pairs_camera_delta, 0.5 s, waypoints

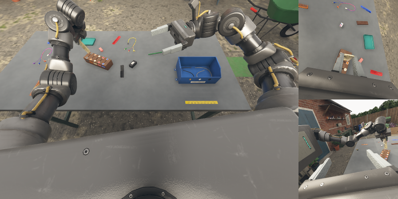R 40 -229 393, -93 35 -6, -34 -85 40, 110. L -427 -357 601, -49 6 87, 29 -93 22, 26. Base. Camera 1423, 0 -44 -90

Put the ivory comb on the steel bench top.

R: position x=-1 y=+0 z=+0 rotation rx=+0.0 ry=+0.1 rz=+0.0 | L: position x=-63 y=+33 z=-8 rotation rx=+20.8 ry=+14.1 rz=-28.9 grip=-26 | base forward=+0 left=+0 turn_left=+0.0
